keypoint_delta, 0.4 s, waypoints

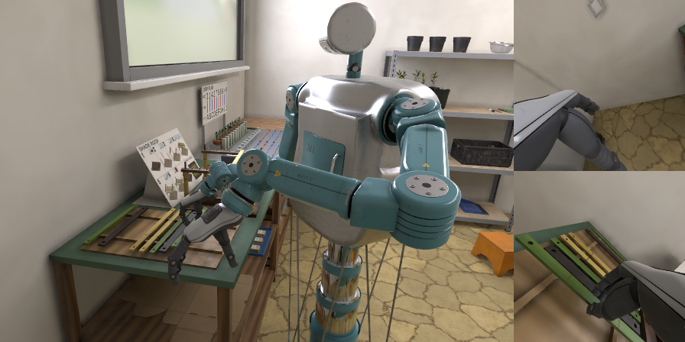R -220 596 1166, -1 100 0, -98 -1 20, 13, tips 15 33 126, 22 61 126, 4 61 126. L -91 404 601, 0 100 0, 91 0 41, 96, tips 15 12 123, 21 -106 124, 4 -106 125. Base. Camera 1456, 1 32 95, 100 -3 0

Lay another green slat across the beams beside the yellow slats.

R490380510487500503513500497t501515496i499490497m500495498 L500500500 B500500500
